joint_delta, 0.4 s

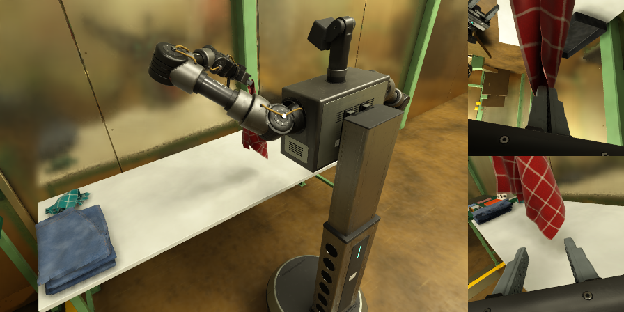R joints 20 66 -98 136 38 -2 -157, 316 -165 232, 62 77 -17, 78 -63 0, 49. L joints 139 45 -122 128 -17 13 107, 459 83 566, 24 -78 -57, 97 20 14, 2. Torso joints 875. Base. Camera -564 793 964, 73 -43 -54, -54 -84 -7

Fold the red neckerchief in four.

R484475515519544455493500 L490450515489492441553498 B500500500
